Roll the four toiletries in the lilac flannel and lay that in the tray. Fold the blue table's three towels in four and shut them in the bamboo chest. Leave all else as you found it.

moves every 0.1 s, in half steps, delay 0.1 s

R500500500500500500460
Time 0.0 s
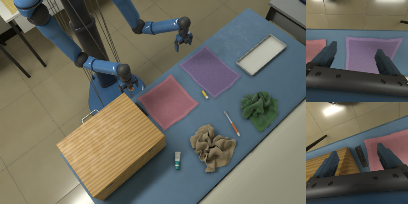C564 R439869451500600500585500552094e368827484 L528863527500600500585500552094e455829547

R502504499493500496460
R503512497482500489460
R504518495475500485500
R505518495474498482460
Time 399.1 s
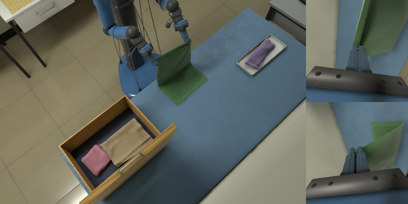C564 R483829471554565446458576550007e406834551 L532829511537564433458576550003e495835615

R479536523509502507500 L480536526509498507500
R481534524509502507500 L480536526509498505500
R481532524507500506500 L480534526509500505500
R479532523507500506500 L480534528509500507500
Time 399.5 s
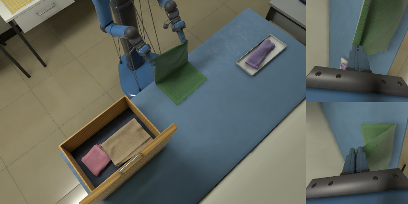C564 R479837476550571450455571555007e401833556 L528837517535569437455572554003e493834622

R480530521507502506500 L480532526509500507500
R485526517507502506500 L486528521509500507500
R490520512505500504500 L492522514
R492516508503500503500 L495518511505498504500
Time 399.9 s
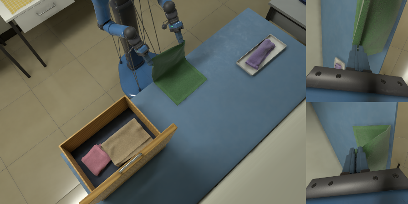C564 R475843481547575453452566558007e397832560 L524843521531574440452567557003e493834627

R492514506503502503500 L493516510505498504500
hold
R498502501 L499506504
hold
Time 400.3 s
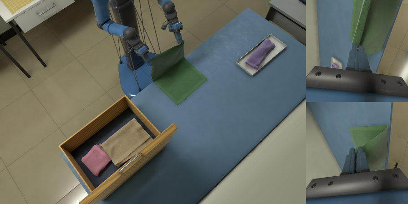C564 R474845482546576455452565559007e396831562 L523845522530575441451565558003e492833629

hold
R501500498
hold
hold
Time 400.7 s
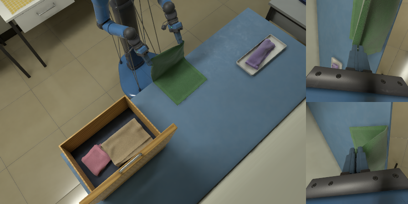C564 R474845482546576455452564559007e395831562 L523845522530575441451565558003e492833629

hold
hold
R527506478507500506500 L528508483509500505500
R553512459512500510500 L554514463514500510500
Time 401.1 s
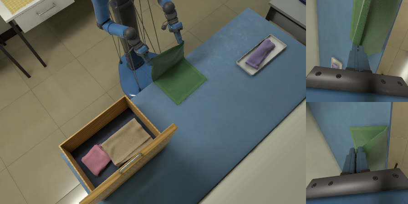C564 R474846482546577455451564560007e395831562 L523846522530576442451564559003e492833629

R564518447515500513500 L567520452515500513500
R565524443515502513500 L566526448516500511500
R563530445513502512500 L564532449516498511500
R559538450513500512500 L561538453516498511500
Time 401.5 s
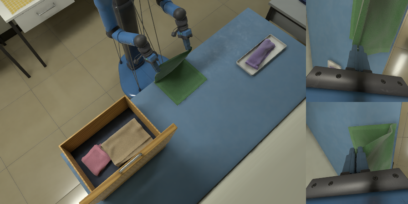C564 R488850470539585464446553566007e412835545 L537850511523584450446553565003e496835610

R555544451513500512500 L556546455515500513500
R553552450513502512500 L554554455515500513500
R549562449513502512500 L550564456514500510500
R546568453514500510500 L545570458514498510500
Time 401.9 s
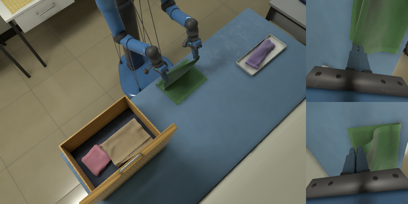C564 R500861460531591473442541570007e426832531 L549861500515590460442541570003e505832593

R538570459512500510500 L540572461514498510500
R530570465512502510500 L532570467512500508500
R524566471508502508500 L525568476510500507500
R519560476505502505500 L520564481507500504500
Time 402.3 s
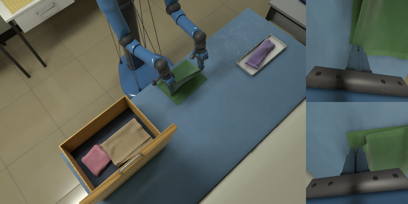C564 R508876451524595483439529574007e437828520 L557876491508594468439530573003e513827581

R516558481505500505500 L516560486505500504500
R513552485505500505500 L511554489505500504500
R507532490 L505534495
R501510496500502500500
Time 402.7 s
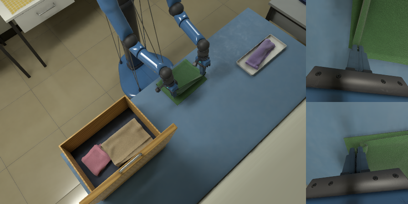C564 R511888447521597486438524575007e443823513 L560888488505596472438525575003e518822574

hold
L499500504
hold
hold
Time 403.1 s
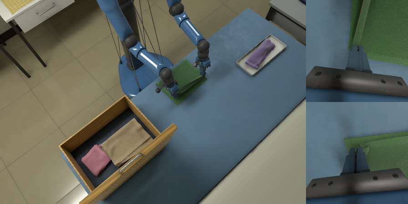C564 R511889447521597486438524575007e443823512 L560889488505596471438525574003e518822573

R485472517493500496500 L484474520497498495500
R468440533488500490500 L467442538491498489500
R459426545485502487500 L458428548487500486500
R456424548485502487500 L455426550487500486500
